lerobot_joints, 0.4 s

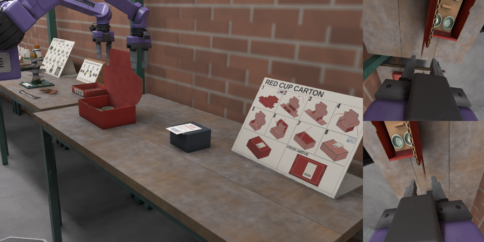R joints 127 -12 6 61 25 -78 -54, 619 -109 270, -1 0 -100, 100 -1 -1, 40. L joints 122 20 36 65 -18 -85 -44, 624 221 270, -1 0 -100, -100 2 1, 40. Torso joints 805. Base. Camera -185 -1387 509, 60 74 -31, 78 -63 2
{"right_j1.pos": 127.4, "right_j2.pos": -12.5, "right_j3.pos": 6.4, "right_j4.pos": 60.7, "right_j5.pos": 25.0, "right_j6.pos": -78.4, "right_j7.pos": -54.5, "right_grip.pos": 43, "left_j1.pos": 121.6, "left_j2.pos": 19.6, "left_j3.pos": 35.9, "left_j4.pos": 65.3, "left_j5.pos": -17.7, "left_j6.pos": -85.0, "left_j7.pos": -44.1, "left_grip.pos": 42, "t1.pos": 805.4, "forward.pos": 0.0, "left.pos": 0.0, "turn_left.pos": 0.0}

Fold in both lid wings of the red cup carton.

{"right_j1.pos": 121.3, "right_j2.pos": -13.4, "right_j3.pos": 5.5, "right_j4.pos": 58.7, "right_j5.pos": 23.6, "right_j6.pos": -74.3, "right_j7.pos": -54.6, "right_grip.pos": 43, "left_j1.pos": 116.1, "left_j2.pos": 18.8, "left_j3.pos": 35.0, "left_j4.pos": 63.2, "left_j5.pos": -19.7, "left_j6.pos": -80.4, "left_j7.pos": -46.8, "left_grip.pos": 42, "t1.pos": 805.5, "forward.pos": -0.1, "left.pos": 0.0, "turn_left.pos": 0.0}
